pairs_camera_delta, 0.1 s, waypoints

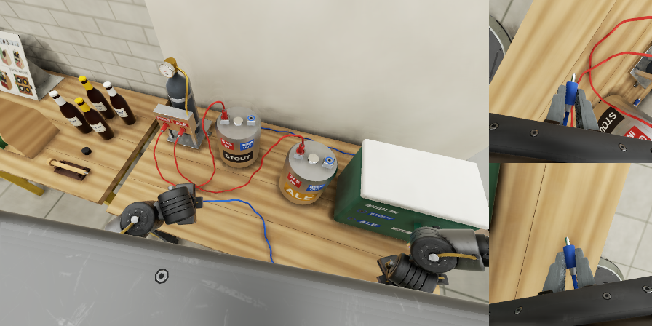R 436 359 680, 27 50 82, 19 81 -55, 15. L -170 129 732, -6 14 99, -7 -99 14, 16. Base. Camera 1600, 0 -51 -86

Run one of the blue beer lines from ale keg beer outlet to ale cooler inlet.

R: position x=-19 y=-24 z=+7 rotation rx=+3.8 ry=-11.2 rz=-6.6 grip=-15 | L: position x=+93 y=-38 z=-29 rotation rx=+5.6 ry=+9.8 rz=-12.0 grip=-15 | base forward=+0 left=+0 turn_left=+0.0
